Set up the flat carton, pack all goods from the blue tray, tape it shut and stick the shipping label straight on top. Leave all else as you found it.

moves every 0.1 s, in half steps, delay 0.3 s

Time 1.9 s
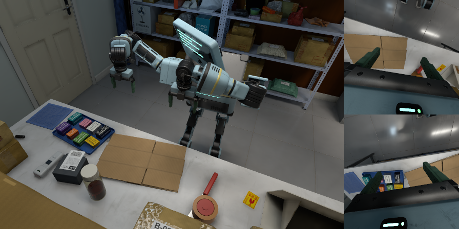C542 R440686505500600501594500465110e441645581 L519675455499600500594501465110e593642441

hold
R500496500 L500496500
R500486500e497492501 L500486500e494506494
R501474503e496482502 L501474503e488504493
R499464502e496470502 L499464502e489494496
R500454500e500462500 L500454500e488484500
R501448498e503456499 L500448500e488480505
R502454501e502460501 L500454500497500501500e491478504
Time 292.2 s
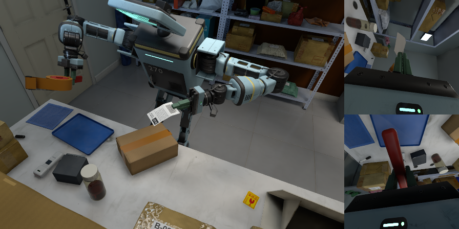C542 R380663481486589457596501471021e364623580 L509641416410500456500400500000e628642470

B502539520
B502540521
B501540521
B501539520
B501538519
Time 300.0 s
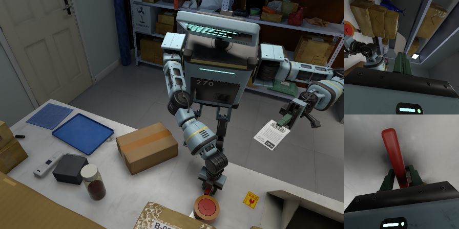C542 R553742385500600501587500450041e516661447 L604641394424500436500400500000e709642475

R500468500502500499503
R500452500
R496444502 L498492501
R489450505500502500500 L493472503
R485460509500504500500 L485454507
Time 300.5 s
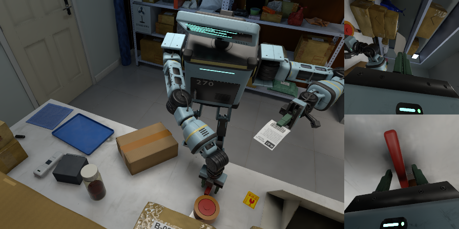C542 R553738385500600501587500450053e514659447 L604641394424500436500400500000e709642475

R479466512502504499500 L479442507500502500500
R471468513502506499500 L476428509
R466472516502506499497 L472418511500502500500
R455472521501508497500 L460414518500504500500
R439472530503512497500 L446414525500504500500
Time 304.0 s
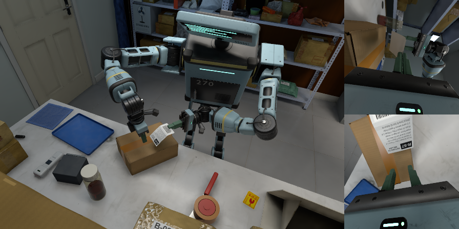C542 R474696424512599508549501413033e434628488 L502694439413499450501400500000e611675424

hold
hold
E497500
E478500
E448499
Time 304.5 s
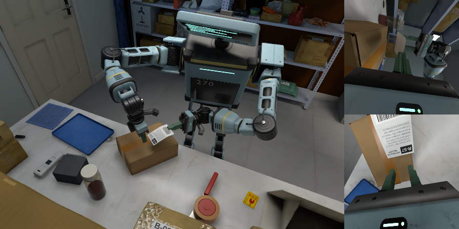C542 R474696424512599508549501413033e434628488 L502695439413499451501400500000e612675424

E415498
E394498
E392498
E411498
E445499
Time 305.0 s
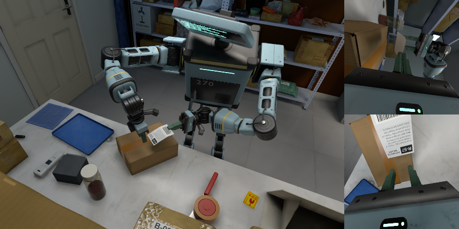C542 R474696424512599508549501413033e434628488 L502695439413499451501400500000e612675424

hold
hold
hold
hold
hold
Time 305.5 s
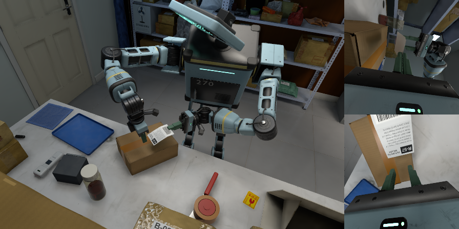C542 R474696424512599508549501413033e434628488 L502695439413499451501400500000e612675424

hold
R504508505 L482526499503500495500
R508518510 L466552499506500490500
R514532515500502500500 L470562499508500486500e474512513
R520544517 L486556501511502481500
R519556511 L497544501511502481500
R511560504 L502530501509500484500
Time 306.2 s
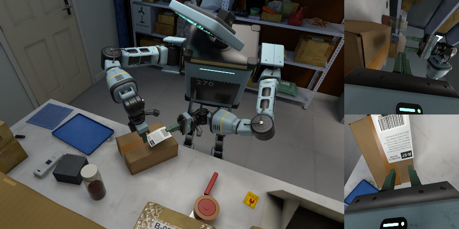C542 R475698425512599508549501413033e434629488 L498700439413503451497400498000e609677426

R503552502 L502516501504500489500
R499540502 L501506503
R498532499 L502502501501500498500
R500528500
R500518500
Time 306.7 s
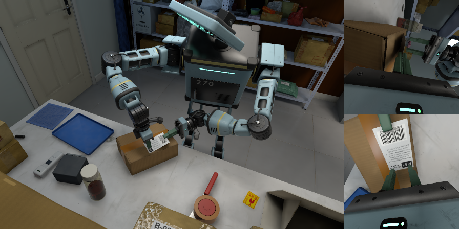C542 R478711428512599508548501412033e434635487 L497710439414519453483402490000e607676426

hold
hold
hold
R498504499
hold
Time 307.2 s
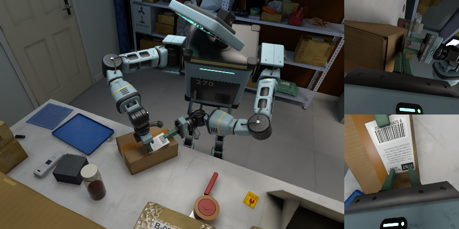C542 R478717428513599508548501412033e434637486 L497711439414520453482402490000e607676426

R498506499
hold
hold
L500500500500500500510
L500500500500500500508
hold
hold
L500500500500500500507
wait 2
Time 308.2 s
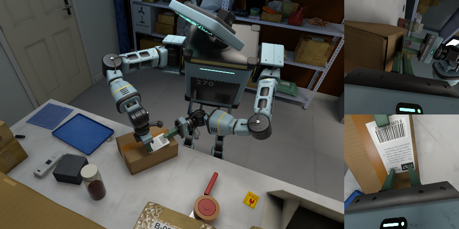C542 R478717428513599508548501412033e434637486 L497711439414520453482402490006e607676426

hold
L507500504
L523498511
L537500520501500498500
L541500522502500497500e520498493
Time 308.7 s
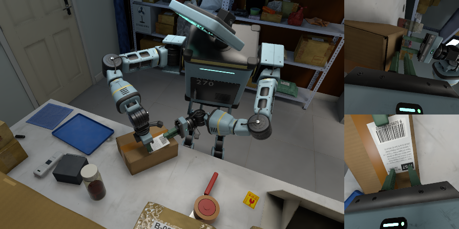C542 R478717428513599508548501412033e434637486 L497710440414520453482402490013e607676426

L530506516502500497500e515498495
L515516506502500497500e507504500
L505518503502500497500e502506504
L500512500e499502502
hold
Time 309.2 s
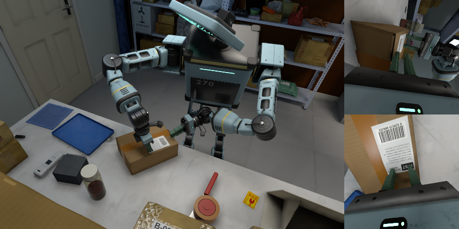C542 R478717428513599508548501412033e434637486 L506711444415523453480403489013e611677425

hold
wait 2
R500504500
R507504504
R521504512
R535504519
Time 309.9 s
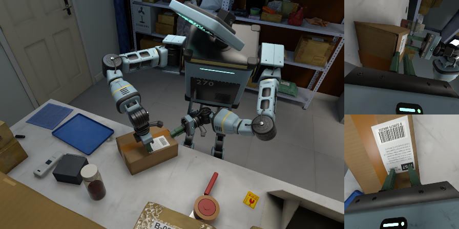C542 R478717428513599508548501412033e434637486 L506712444415523453480403489012e611677425

R542504523
R540504523
R538504522
R538504522
R539504521
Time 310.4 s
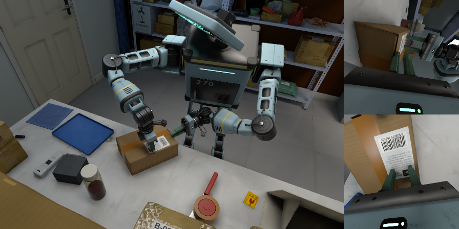C542 R484717430512599507547501412033e434637486 L506712445415523453480403489012e611677425

R539504521
R540504523
R531504518
hold
hold
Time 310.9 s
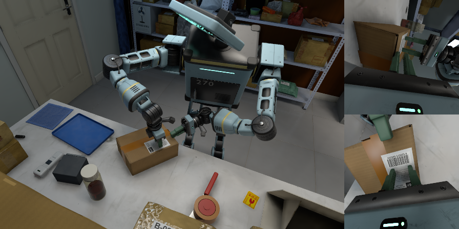C542 R493717435512599507547501412033e436637484 L506712445415523453480403489012e611677425

hold
R502504501
R502492501 L499506497
R500470500 L501500498
R493444496500502500500 L502492497501500498503
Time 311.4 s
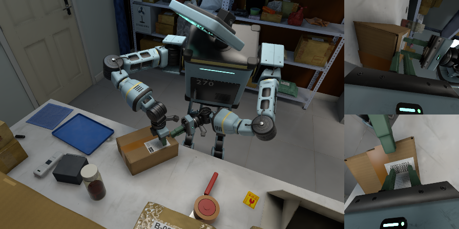C542 R497717438512599507548501412033e436637483 L506712445415523453480403489012e611677425

R486430496502508501500 L502482497
R470436496504520500507 L504476498
R448452493507534500500e486476531 L503474499
R425470489511546502510 L506474497500500500510
R411482485512556503500 L515470495
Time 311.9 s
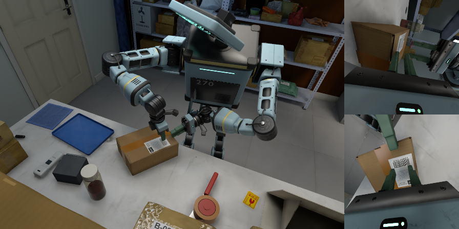C542 R495705437512599508544502410033e435633485 L506709444415524453479403489015e612676425

R402492484514562504507 L523468493500500500510
R399494482514564504500 L527464493e522472483
R398496484514564504508 L527464493500500500510e524468484
R396496483514566504500 L527466490e526472487
R398494484513566505507 L527464490500500500510e528474488
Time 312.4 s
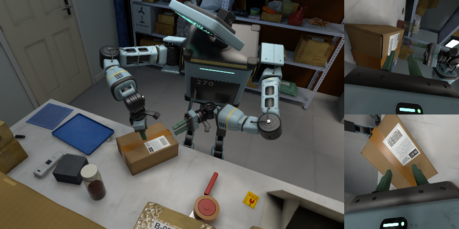C542 R473699434515598512497512401054e431631494 L510701443415524453479403489035e615671422

R399498482513566505500 L528466491e528474488
R399496482514566504508 L528464491500500500510e529472489
R399496482514564504500 L527464490e530472492
R411496485511556504500 L523470493500500500504e526476495
R435496487507542504500 L517478494e518482497
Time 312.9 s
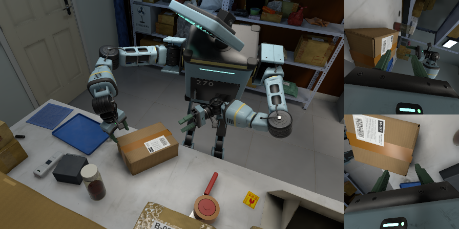C542 R445697429520597514440523423075e429632498 L518692441415524453479403489062e622664419

R465498493503524502500 L511488497
R485502498
R496500500500500500503
hold
hold
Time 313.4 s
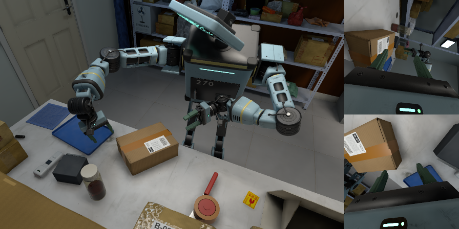C542 R428696426523596513415527454077e431632493 L523686439415524453479403489070e628658417

hold
hold
hold
hold
hold
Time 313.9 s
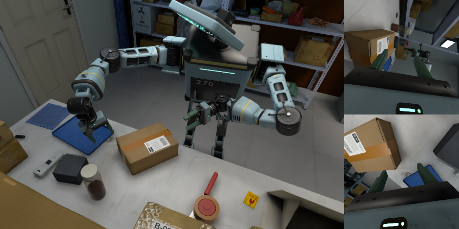C542 R428697426523596514416527454080e431632493 L523686439415524453479403489070e628658417

hold
hold
hold
hold
hold
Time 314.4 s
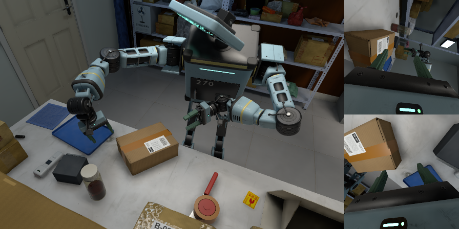C542 R428697426523596513416527453080e431632493 L523686439415524453479403489070e628658417

done
